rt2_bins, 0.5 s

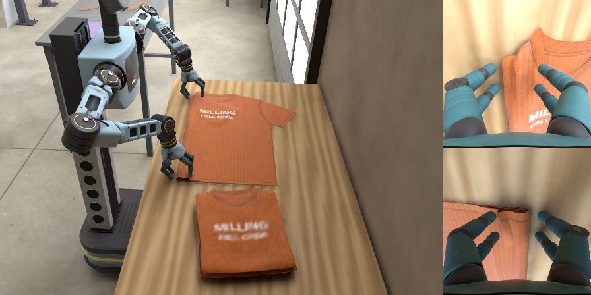R 333 -302 27, 26 0 -97, -97 0 -26, 59, tips 18 -38 131, 19 38 131, -19 38 131, -19 -37 131. L 335 299 27, 26 -1 -97, 97 -1 26, 59, tips 18 38 131, 19 -38 131, -19 -37 131, -19 37 131. Base. Camera 501 -1464 1018, -1 80 -60, 100 3 3

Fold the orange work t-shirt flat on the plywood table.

0 128 128 130 128 128 128 126 128 128 128 128 127 128 128 127 128 128 128 128 127 129 132 128 128 128 124 128 128 128 128 129 128 128 128 128 128 128 128 128 128 128
